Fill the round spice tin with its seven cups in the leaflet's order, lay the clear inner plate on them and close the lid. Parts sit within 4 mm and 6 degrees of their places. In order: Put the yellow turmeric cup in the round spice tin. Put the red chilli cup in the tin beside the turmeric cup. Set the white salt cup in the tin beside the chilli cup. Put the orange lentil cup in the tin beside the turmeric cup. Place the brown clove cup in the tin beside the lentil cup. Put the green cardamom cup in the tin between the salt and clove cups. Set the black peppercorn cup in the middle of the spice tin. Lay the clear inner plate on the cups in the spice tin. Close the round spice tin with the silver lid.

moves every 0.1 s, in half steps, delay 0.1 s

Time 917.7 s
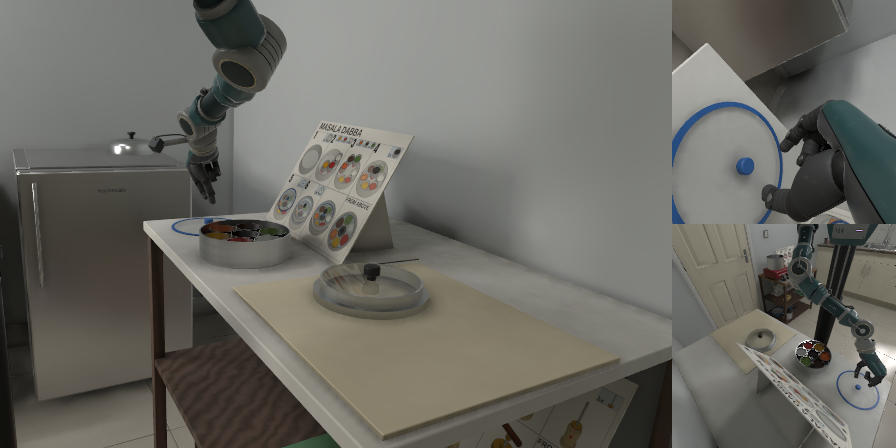C513 R426564567529595515451501587024t515520624i515574625m506544574r490540566l479539560e464484473

hold
hold
hold
hold
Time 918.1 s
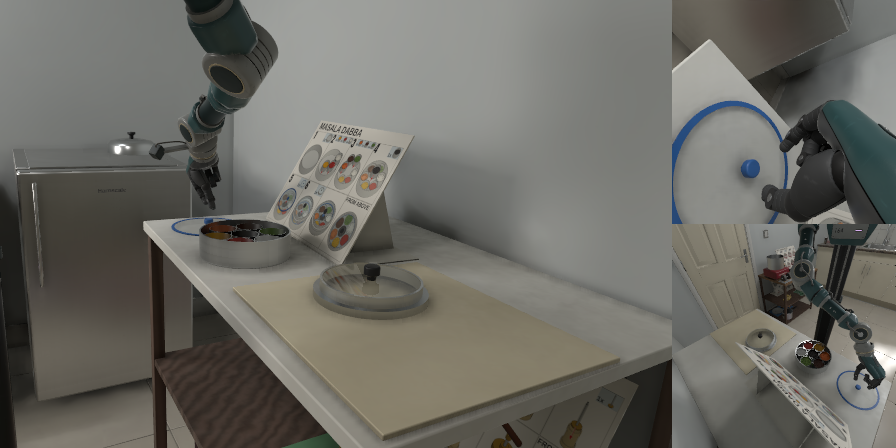C513 R426566568528594516451500587024t515520624i515574625m506544574r490540566l479539560e460487473

hold
R498500498
R499500496
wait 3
R498522500t500505500i500495500e478512497
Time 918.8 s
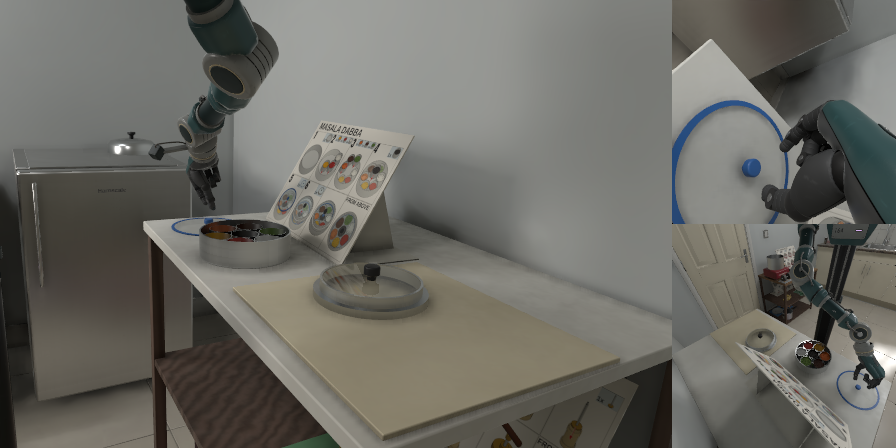C513 R426566568528594516451500587024t515520624i515574625m506544574r490540566l479539560e460487472

R498544500i500496499r500500499e460522497
R497548497t500502500i500499500r499500500e457518500
R498538500t500501500i500499500r499500500e466508505
R498524500t500505499i500494499m500500499r500500499l500500499
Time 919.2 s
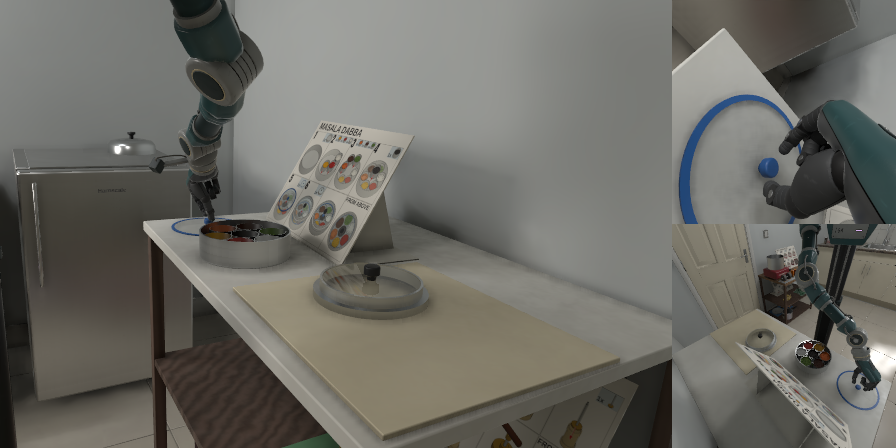C513 R426575568528595516451500587019t515523624i515571625m506544574r490540566l479539560e454490472

Rt500504500i500496500m500500501r501500500l501500500
Rt500504500i500497500m500500501
Rt500503501i500498501
R498500498t500503500i500497500
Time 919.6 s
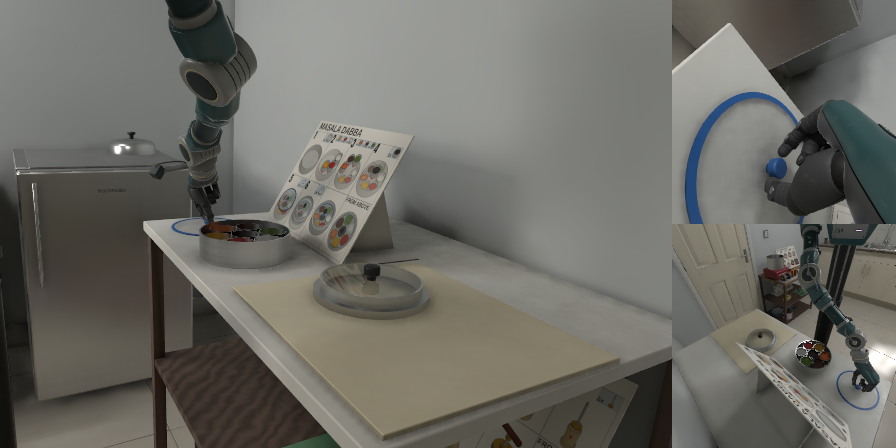C513 R426577568529594516451500587012t515528624i515567625m506543574r491540566l479539559e451491472

Rt500504500i500496500
Rt500499500i500495500
Ri500498500
Rt500505499i500497499m500500499
R500494498t501510497i501493497m500500497r499500497l500500498
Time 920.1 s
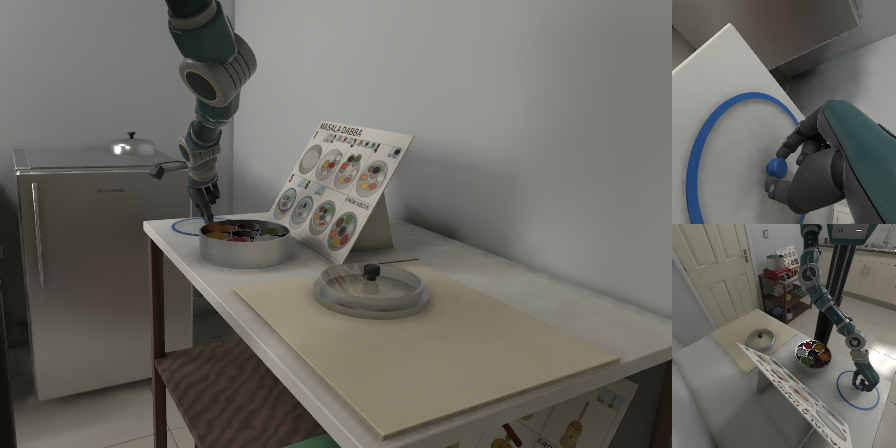C513 R426577568528594516451500587010t515528625i515563626m506544574r491540566l479539559e451491472

R500488498t500508498i500495498
R500470498i501494498m500500497r500500497l500500497
R502450492m500500497r500500497
R511430480500496500500m500500497l501500498
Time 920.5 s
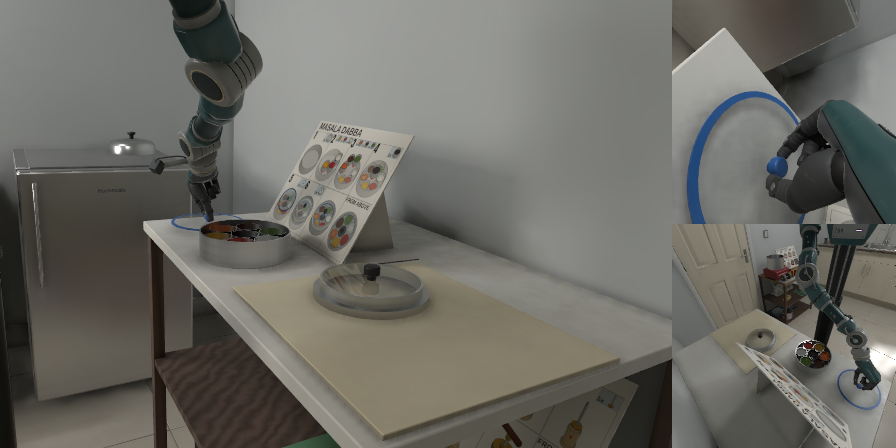C513 R426573567529594516451500587008t515530624i515563625m506544571r490540563l479539557e454491472

R520422466500494500500t501508498i501492498m500500497r500500497l501501498
R531430446498492500500t501509498i501491498m500500497l501501498
R538444431498488500500t501510497i501490497m500500497r500501497l500500498e594476450
R547464420500486500500t501511497i502489497m500500497l500500498e591474441
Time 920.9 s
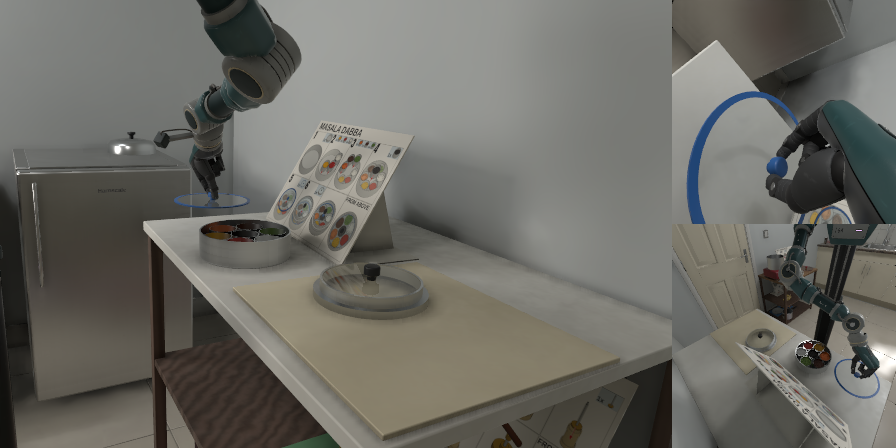C513 R432557559528594518447500585008t515531624i516563625m507544567r490540560l479540554e470488464

R550480415500486502500m500500497r500501498
R551492413498486502500r500501498l500501498
R551498413498484500500i501489497m500501498
R551502413498484500500
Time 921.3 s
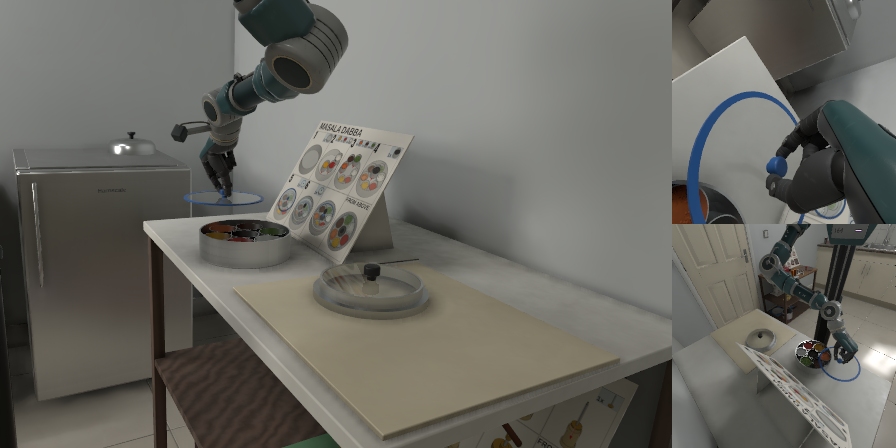C513 R442553541526594521438500578008t515531624i516563625m507544564r490541557l479540552e488484450

R551502413498486502500r499501499l500501499
R548504417498486502500
R544506424500486500500
R534510442500490500500
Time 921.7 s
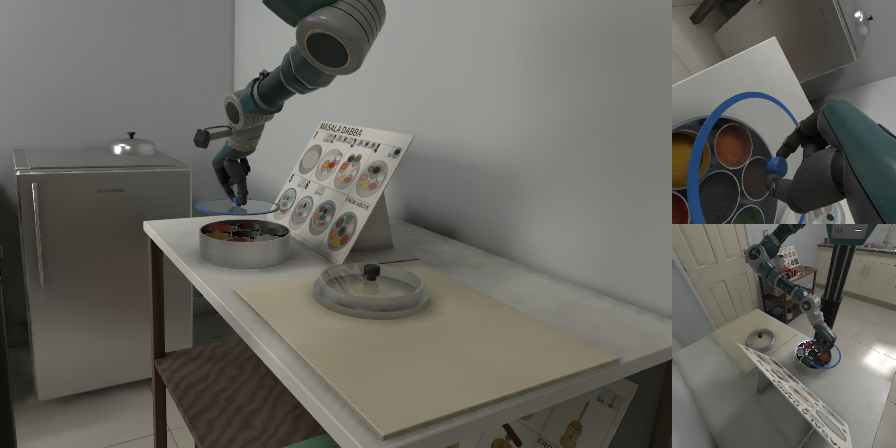C513 R453554523523594523429500571008t515531624i516563625m507545563r490542556l478542551e499477434

R522514460498494500500
R508508481498496500500
R501504494
hold
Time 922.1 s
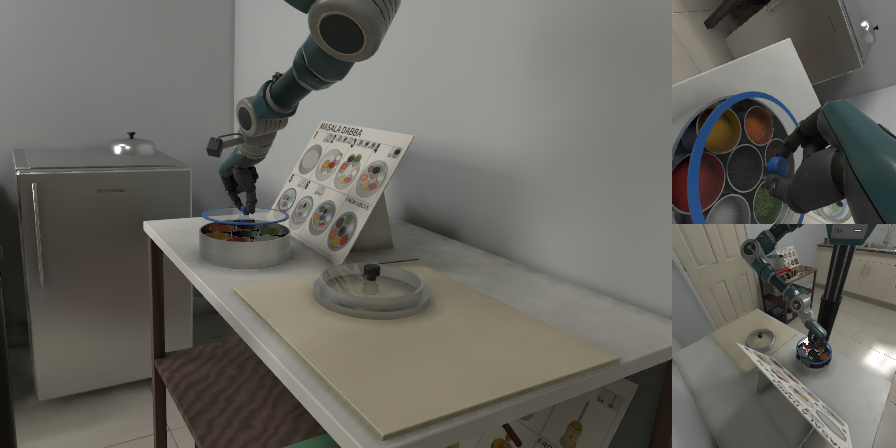C513 R458556515522594524426500568008t515531624i516563625m507545563r490542556l478542551e503472427

hold
hold
hold
R496498501
hold
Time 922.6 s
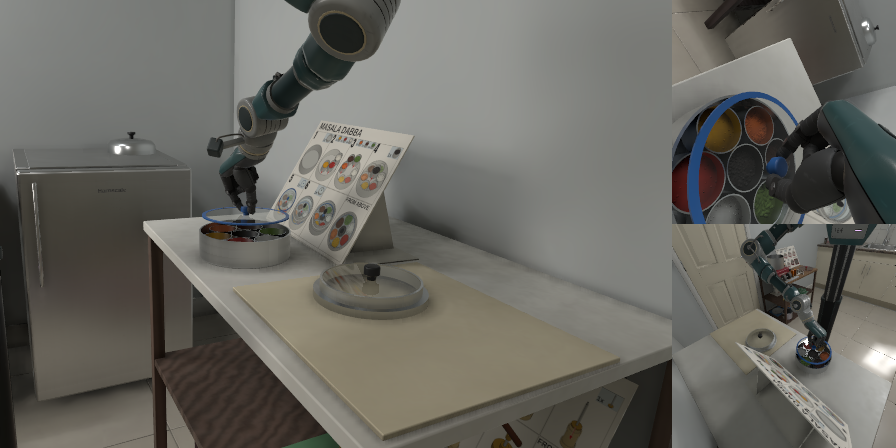C513 R458556515522595524426500568008t515531624i516563625m507545563r490542556l478542551e503472427

R496498501
hold
hold
R496514499502500500500
R496528499
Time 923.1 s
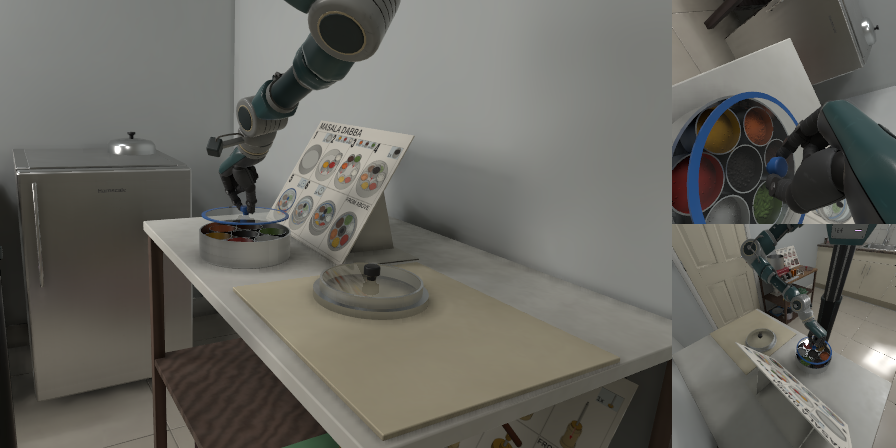C513 R457556516522595524426500568008t515531624i516563625m507545563r490542556l478542551e503472427

R496532499
R498528502502500498500
R498522500
R498516500t501508498i501492497r500501500
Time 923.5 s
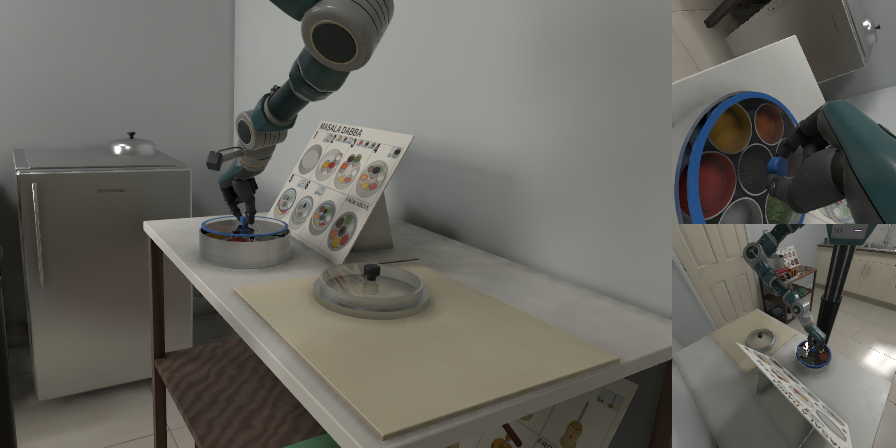C513 R457562516522594525426499568008t515531624i516563625m507545563r490542556l478542551e501476427

R496510499t500503499i500497499
R496508499t500499500i500501500r500499500
Rt500499500i500501500r500499500
Rt500498500i500502500
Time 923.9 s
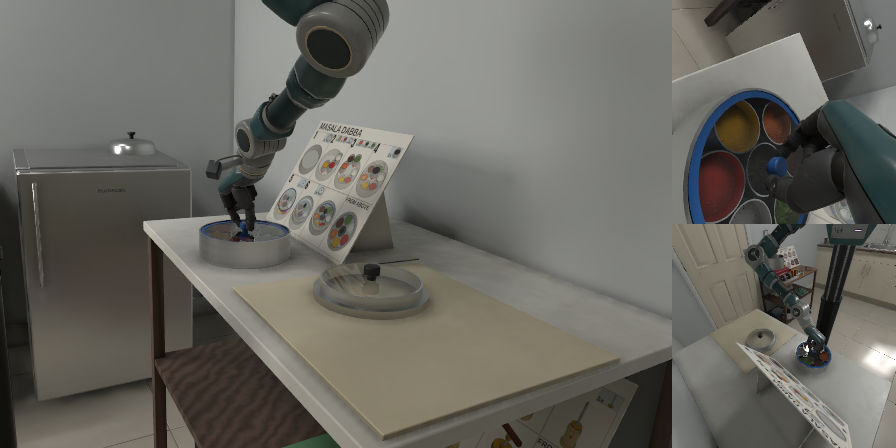C513 R457565516522594525426499568010t515530624i515564625m507545563r490542556l478542551e500478427

Rt500498500i500502500
Rt500497500i500503500
Rt500503500i500498500m500499512r500498510l501497509
Rt500505500i500496500
hold
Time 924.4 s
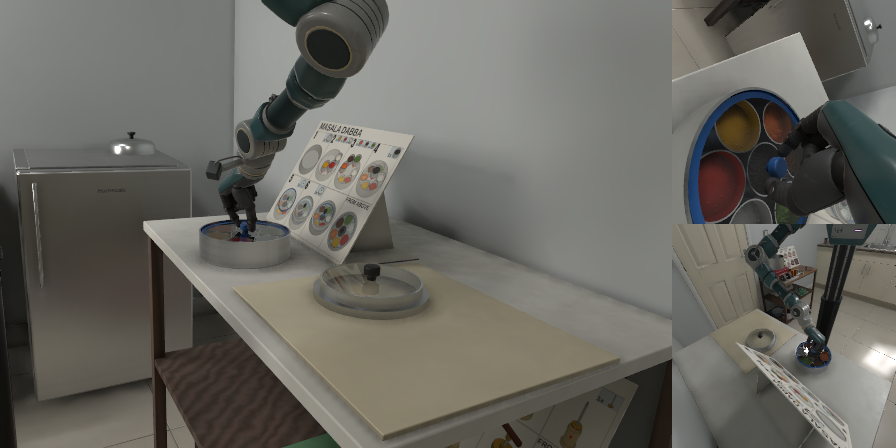C513 R457565516522594525426499568013t515527624i515567625m507544566r490541558l478540553e500478427

Rt500499500
Rt500504499i500496499m499500500
Rt501508498i501492498m500500497r500501498l500501498
Rt501512497i502489497r500500497l501500497
Rm500500497r500500497l501500497
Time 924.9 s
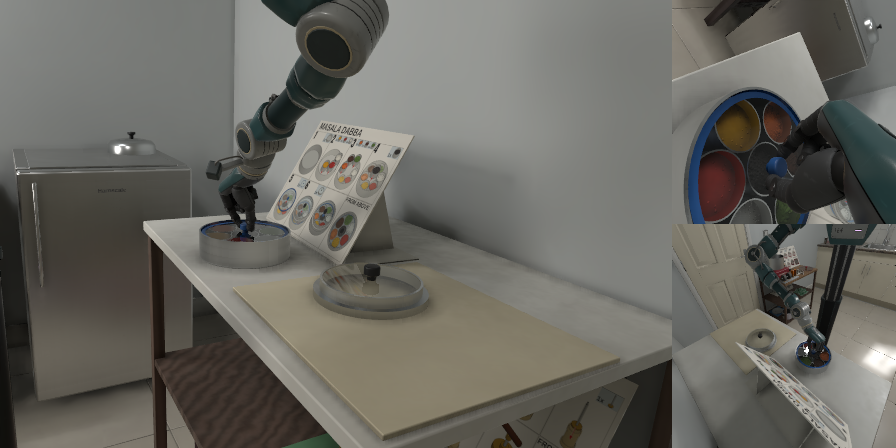C513 R457565516522594525426499568008t515531624i515563625m506544573r490540565l479539558e500478427

Rt501512497m500500497r500500497l501501497
Ri501489497m500500497r500500497l501500497
Rm500500497r500500497l500500498
Rm500500497r500501497l500500498
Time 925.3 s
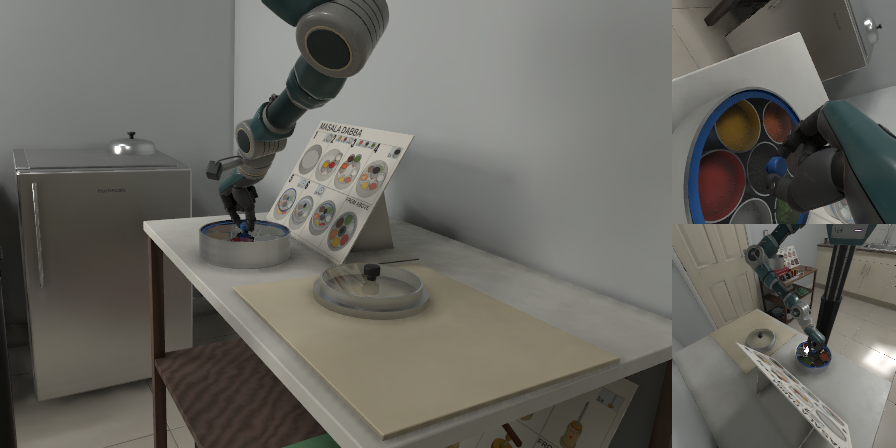C513 R457565516522594525426499568007t515531624i516563625m507544569r490540561l479539555e500478427

hold
Rm500500497r500501498l500501498
R498494500
R496488501m500500497r500501498
R492472506500502500500
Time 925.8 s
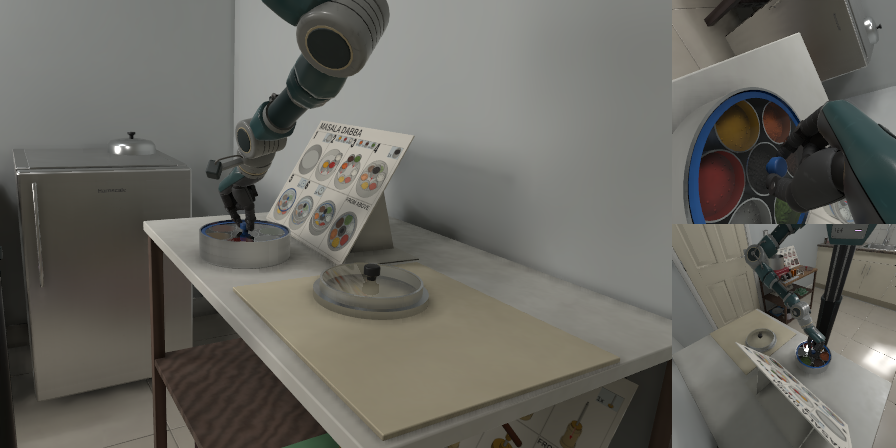C513 R457564515522594525426499568008t515531624i515563625m507544565r490541557l479540552e500477427

R486456517500504500500m500501498r500501499l500501499e508486510
R469458544500512500500
R452472573500520500500
R443486586498526500500r499501499l500501500
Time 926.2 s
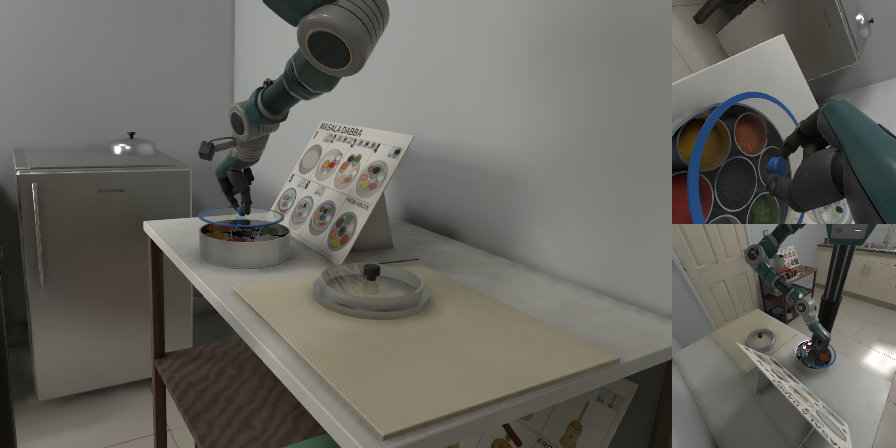C513 R453557522523594524431499572008t515531624i515563625m507545563r490542556l478541551e500477429

R441494589500526498500
R441498589500526498500
R443498589500526498500e425534575
R443498589500526498500e421524578
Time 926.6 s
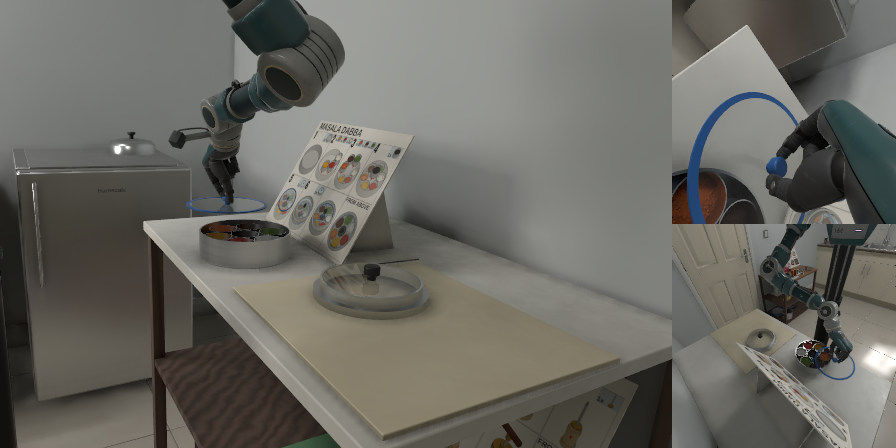C513 R442556541528594518446500584008t515531624i515563625m507545562r490543556l478542551e486488443

R443500589500526498500e412520578
R443506589502526498500e404514577
R446518584502524498500
R459542560500518498500
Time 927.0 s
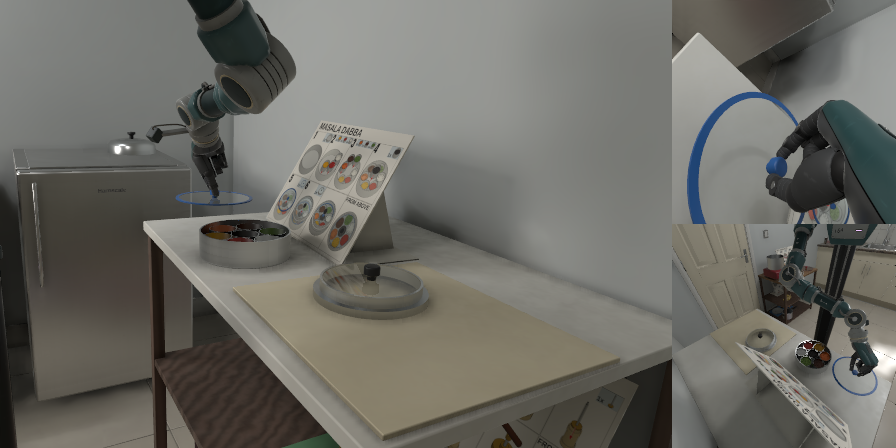C513 R431557561531594512463500593008t515531624i515563625m507545562r490543556l478542551e468492461

R475564535500510500500
R491568514502504500500
R498562502
R498548498
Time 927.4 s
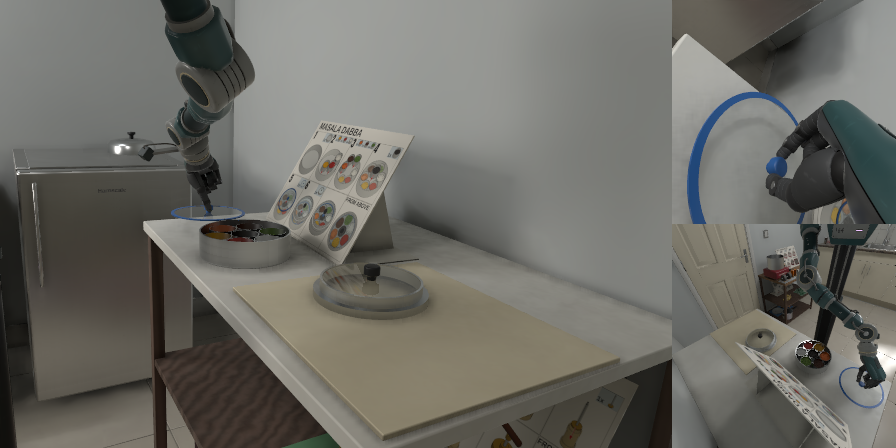C513 R426570568531594509470501595008t515531624i515563625m507545562r490543556l478542551e451493470

R498534498t500508498i501491498
R500520498t500503499i500497499
R500508498t500499500i500501500
Rt500499500i500501500
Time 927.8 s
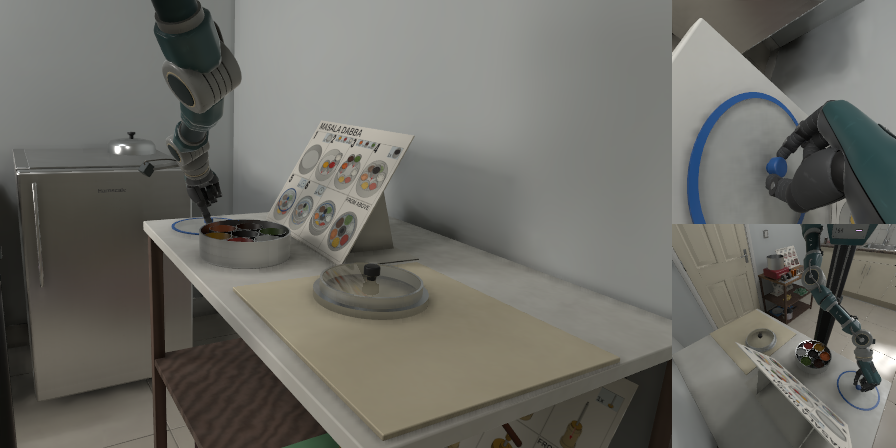C513 R426577568532594510470500595009t515530624i515564626m507545562r490543556l478542551e445494471

Rt500498500i500502500
Rt500498500i500502500
Rt500496500i500504500
Ri500503500m500499504r500499502l500499501
Ri500501500m500499506r500498506l501498505
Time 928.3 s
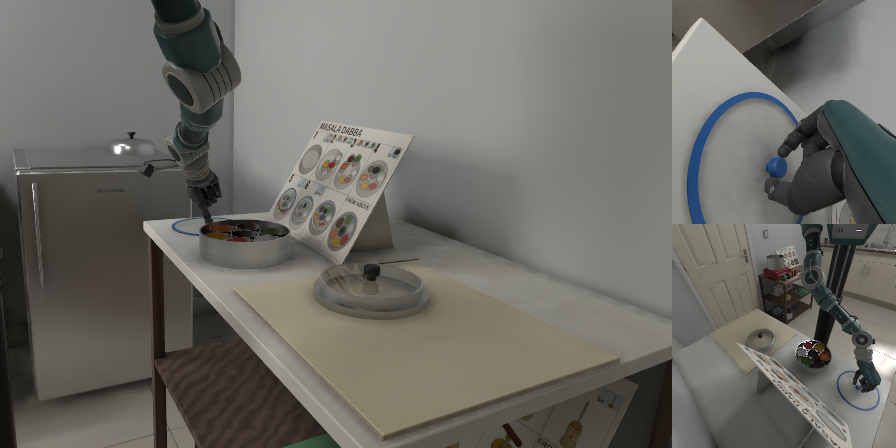C513 R426577568532594510470500595015t515527625i515568626m507545563r490543556l478542551e445494471

R500500498m500500506r500500505l500499503
R501500496m500501504r500499503l501499505
Rm499501504r500500502l501499504
Rm499500502r500500502
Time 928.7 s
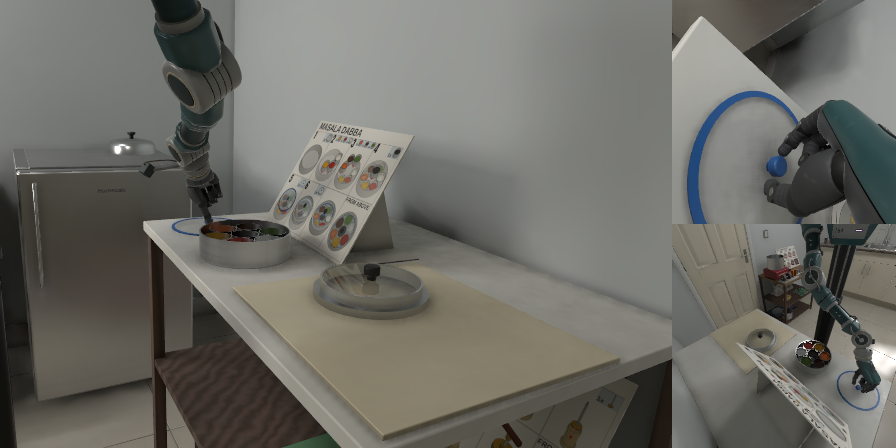C513 R426577568532594510470500595016t515525624i515568626m507545569r490541561l478540556e445494471

Rm500500502r500500502l500500502
Rm500500502r500500502
R500496500r500500502l500500501
R500492500
R500480498m500499501r500499501
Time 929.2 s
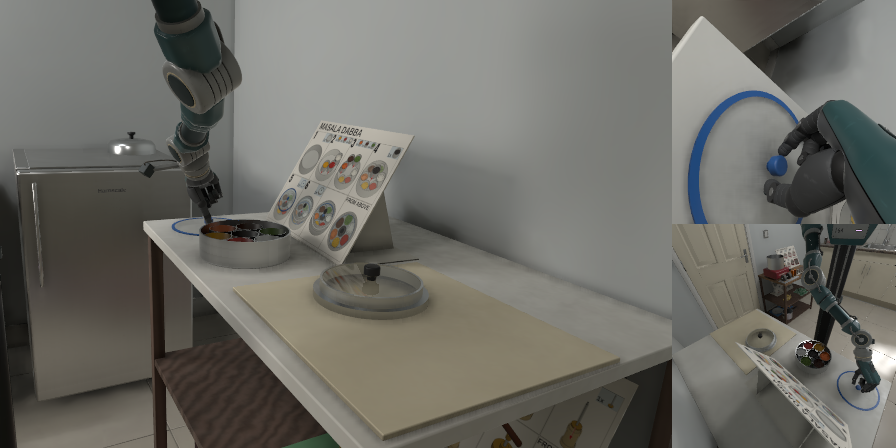C513 R426577568532594510470500595016t515525624i515568626m506545573r490541564l478540559e445494471

R499460496r500499501
R507442487500504498500t500503500i500497500m500499501e549500484
R521430470500512498500t500505499i500494499e565500474
R536434451500520500500t500502500i500497500e577494466
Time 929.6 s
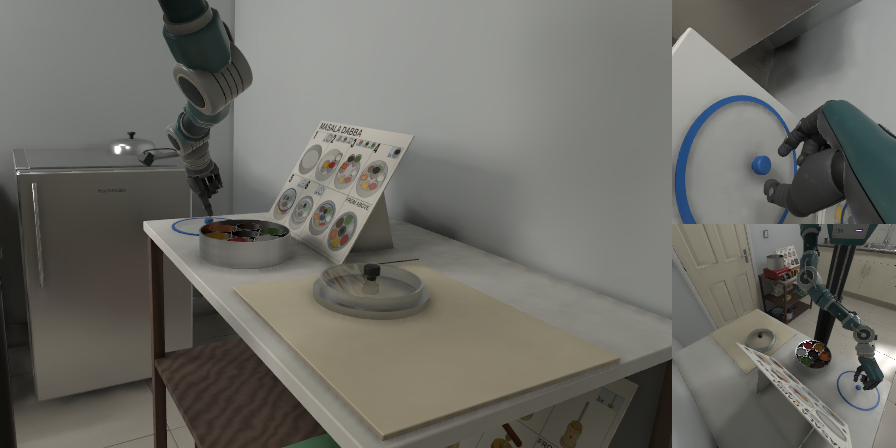C513 R427569567532594510471500596015t515526624i515568626m506544574r490540566l478539559e452494468

R548450435500526500500t500501500i500497500e572498455
R556470425498528500500t500505499i500494499m500500499r500500499l501500499
R557484421498530500500t499500500i500498500m500500501r500500501l501500500
R558494419498532500500t500501500i500501500m500500501r500500501
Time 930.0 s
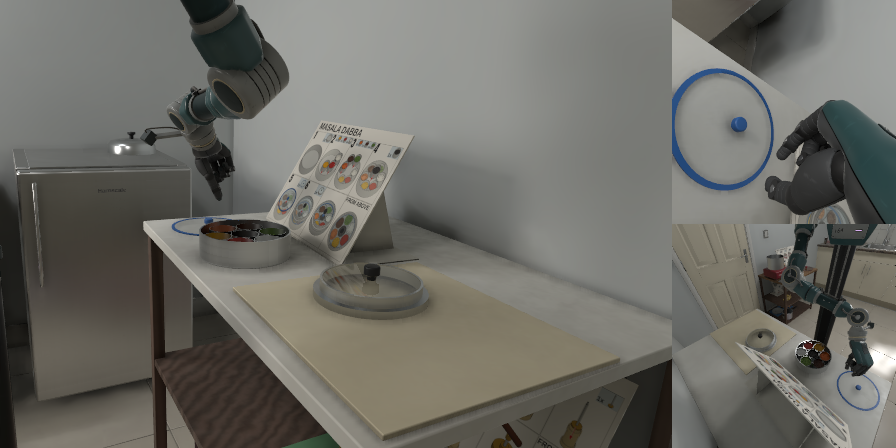C513 R437557554533594505488499599008t515530624i515562625m506543574r490540566l478539559e467495458

R560500419498532500500e534512434
R560502419498532500500e524516430
R559502421500532500500
R558502419500532500500
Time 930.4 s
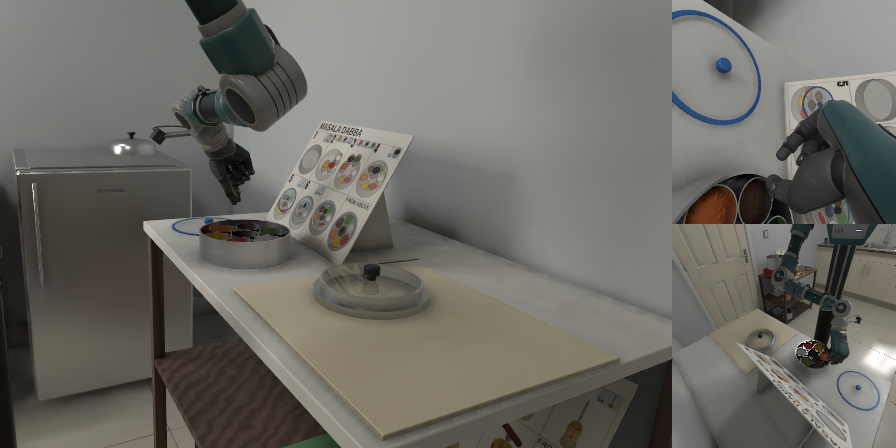C513 R450556536533594496511500599008t515530624i516563625m506543575r490540566l479539559e474498442

R559500421498532498500
R559504423498532498500
R556508427498530500500e517496442
R545514438498524500500e513494452
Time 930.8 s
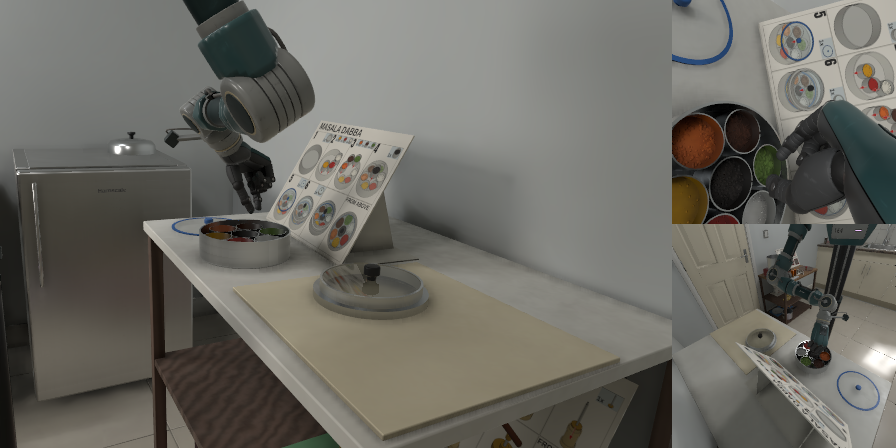C513 R463557518531594489535499594008t515531624i516563625m506543575r490540566l479539559e477500427

R530518458498518498500e505498468
R514516476498510498500
R504508491
hold
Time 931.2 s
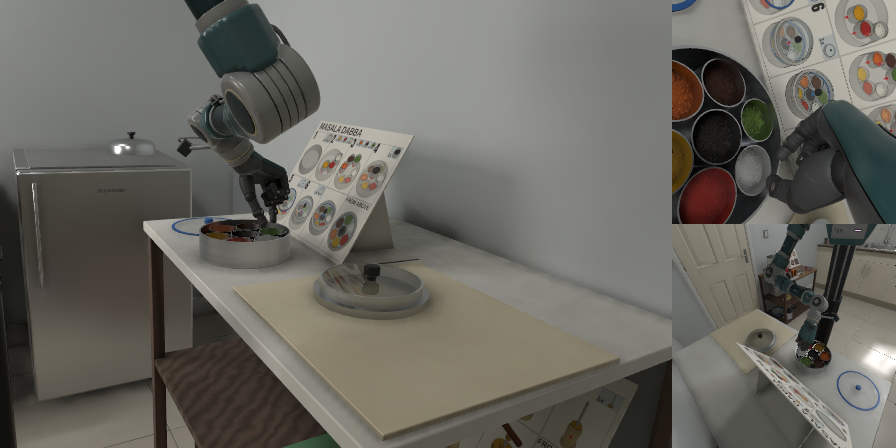C513 R471560508530594484547500588008t515531624i516563625m506543575r490540566l479539559e479500419

R498500500500500500500
hold
R496508499
R494524501
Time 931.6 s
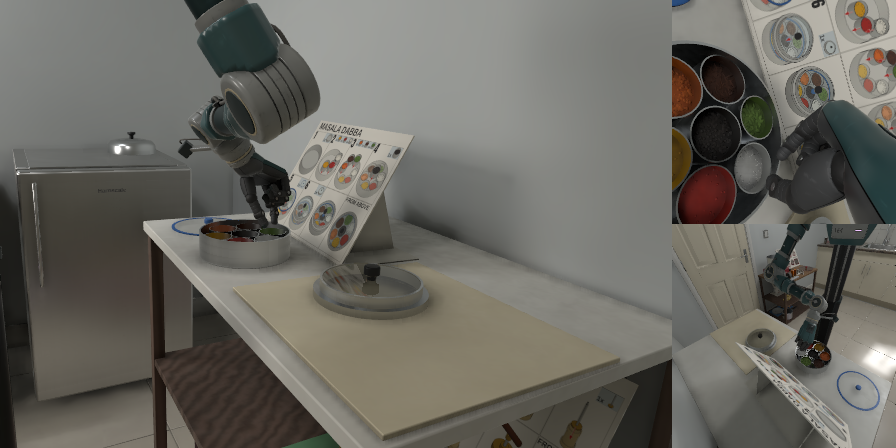C513 R471561508530594484548500588008t515531624i516563625m506543575r490540566l479539559e479500419

R492532500
R494532501
R498526502
R500518502
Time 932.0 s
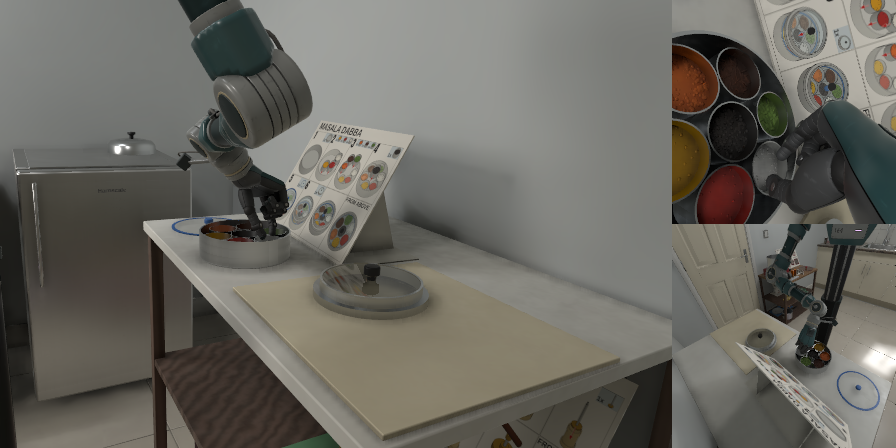C513 R470567508530594484548500588008t515531624i516563625m506543575r490540566l479539559e476501419

R499512504
R501506506
R503500507
hold
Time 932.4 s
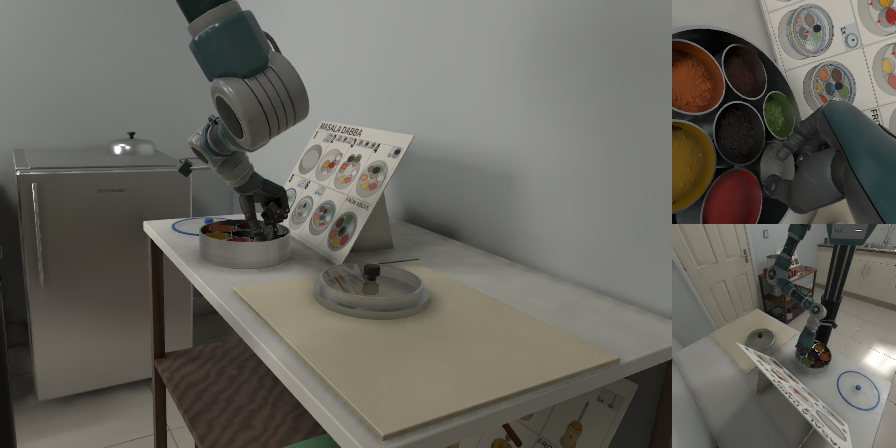C513 R471570509530594484548500588008t515531624i516563625m506543575r490540566l479539559e475502420

R498498500
R497496497
R495486495
R497472497
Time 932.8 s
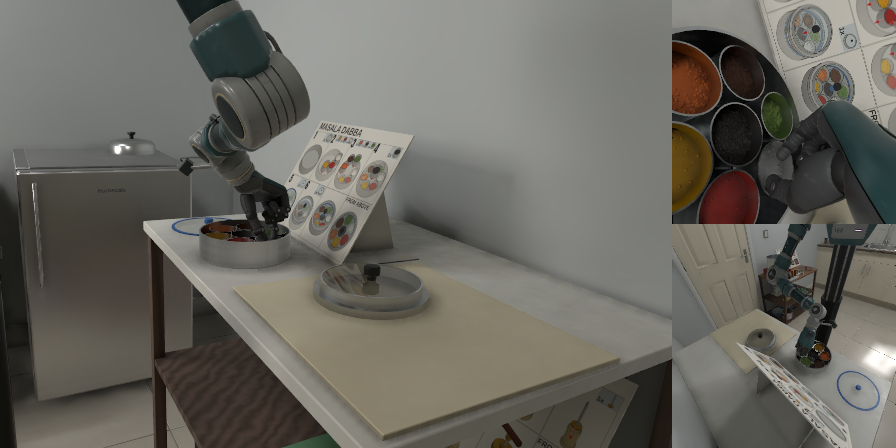C513 R471569509530594484548500588008t515531624i516563625m506543575r490540566l479539559e476502420

R496464499
R498462502e514490501
R498472500e514490501
R498486500
